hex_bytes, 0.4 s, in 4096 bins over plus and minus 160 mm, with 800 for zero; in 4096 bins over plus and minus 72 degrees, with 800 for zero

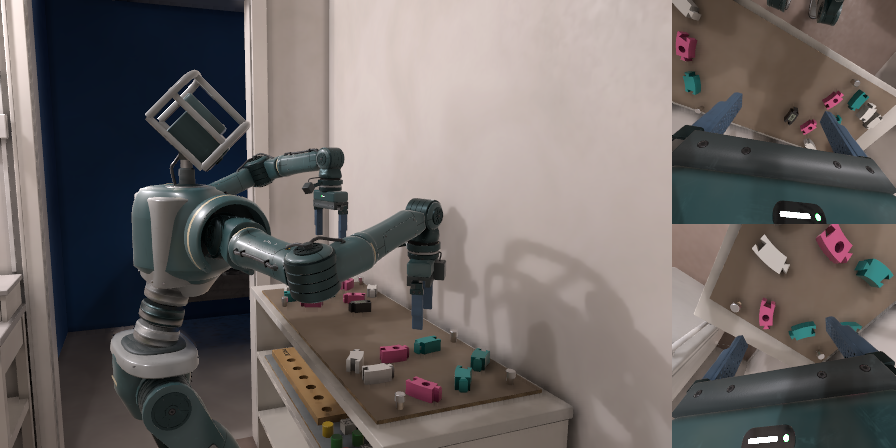R 181 337 1066, 2 100 5, 32 -6 95, 110. L -15 236 1463, 0 100 0, -54 0 84, 110. Base. Camera 512, 0 14 99, 100 0 0

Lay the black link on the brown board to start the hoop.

715658A9E8438079CF000800800800800800800000800800800
